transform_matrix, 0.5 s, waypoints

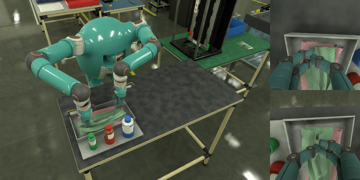R 551 -356 52, -17 1 -99, -98 9 17, 0, tips 0 4 142, 12 17 144, -12 15 146. L 528 -170 54, 0 -9 -100, 100 -10 1, 0, tips 0 -3 143, 12 -10 144, -12 -1 146. Base. Camera 1188 -483 798, -64 40 -66, 52 85 1
right matrix: -0.091 -0.981 -0.170 0.551 -0.996 0.091 0.011 -0.356 0.005 0.170 -0.985 0.052; gripper: 0.000; thumb: 0.000 0.004 0.142; index: 0.012 0.017 0.144; middle: -0.012 0.015 0.146
left matrix: 0.095 0.995 -0.003 0.528 0.991 -0.095 -0.092 -0.170 -0.092 0.006 -0.996 0.054; gripper: 0.000; thumb: 0.000 -0.003 0.143; index: 0.012 -0.010 0.144; middle: -0.012 -0.001 0.146
base: 0.000 0.000 0.000

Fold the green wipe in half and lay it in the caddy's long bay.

right matrix: -0.091 -0.980 -0.176 0.555 -0.996 0.091 0.011 -0.357 0.005 0.176 -0.984 0.046; thumb: 0.000 0.013 0.137; index: 0.012 0.015 0.143; middle: -0.012 0.003 0.142
left matrix: 0.096 0.995 -0.003 0.530 0.991 -0.095 -0.093 -0.170 -0.093 0.006 -0.996 0.043; thumb: 0.000 -0.013 0.137; index: 0.012 -0.006 0.143; middle: -0.012 0.010 0.141
base: 0.000 0.000 0.001
